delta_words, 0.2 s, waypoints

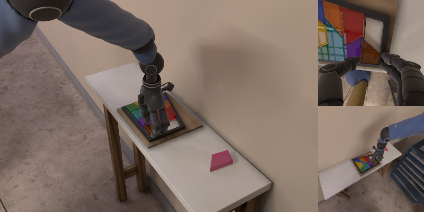R -47 770 970, -3 100 9, 50 10 -86, 56, tips 0 -40 176, 15 38 178, -15 38 178. Base. Camera 820, -2 58 82, 100 3 0

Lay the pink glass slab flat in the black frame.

R right 0 open 3t500499500i500502500m500502500 B500500500
